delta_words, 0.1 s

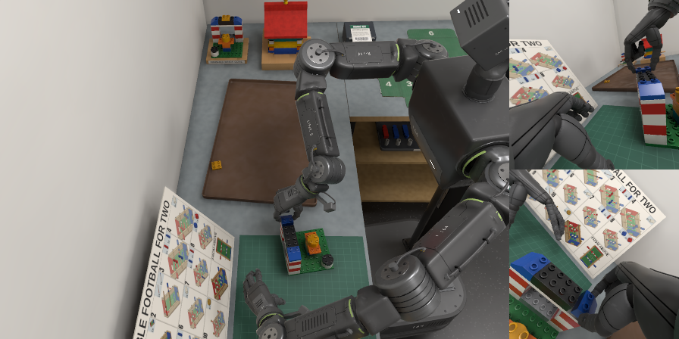R 42 976 579, 0 100 0, -99 0 -15, 15, tips 13 20 104, 12 57 105, 6 38 53, -9 36 47, -18 35 43. L -10 1028 407, 20 81 55, 66 30 -69, 81, tips 13 10 103, 18 -89 104, 3 -90 105, -11 -90 102, -24 -88 86. Base. Camera 1093, -4 79 61, 100 5 0

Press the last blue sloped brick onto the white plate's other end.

R down 3 near 3 tipnear 1 close 15t503530489i506471487m500500500r500500500l500500500 L right 0 tipaway 0t500500500i500500500 B500500500
